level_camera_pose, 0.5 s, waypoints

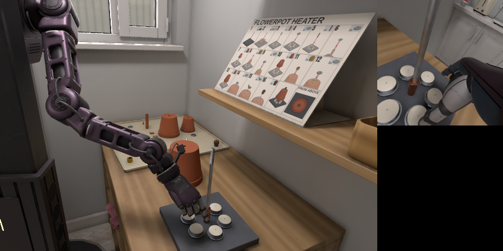R 37 449 512, 26 95 20, 64 -1 -77, 60, tips 13 -10 103, 13 88 104, 5 36 64, -8 34 55, -18 33 50. Base. Camera 1319, 2 37 93, 100 -5 0
R509612378526595520564499423060t500500500i500500500m500500500r500500500l500500500 B500500500

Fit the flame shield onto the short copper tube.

R511599379526594521565499424046t500511503i500488502m500500497r500500499
